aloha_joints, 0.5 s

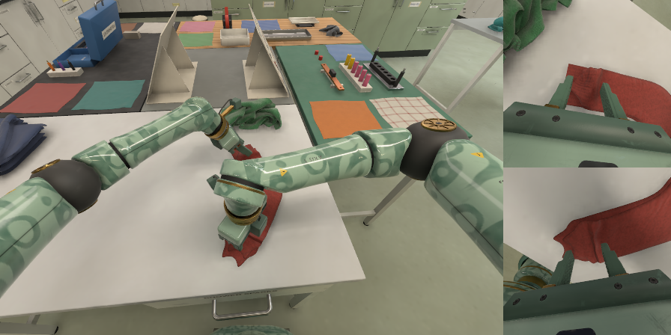R joints 87 10 -99 111 -136 101 12, 344 16 862, 0 1 -100, 86 -51 -1, 48. L joints 72 17 -68 65 93 -66 -5, 638 26 865, 27 -51 -81, -89 -47 0, 48. Torso joints 300. Base. Head 0 50. Camera 159 0 1331, 64 0 -77, 0 -100 0
[1.250, 0.305, -1.195, 1.138, 1.621, -1.159, -0.094, 0.44, 1.513, 0.182, -1.730, 1.942, -2.379, 1.755, 0.211, 0.43, 0.300, 0.000, 0.000, 0.000, 0.001, 0.872]

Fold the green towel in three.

[1.328, 0.384, -1.210, 1.275, 1.602, -1.244, 0.165, 0.44, 1.647, 0.218, -1.690, 1.994, -2.265, 1.823, -0.012, 0.43, 0.298, 0.000, 0.000, 0.000, 0.002, 0.871]
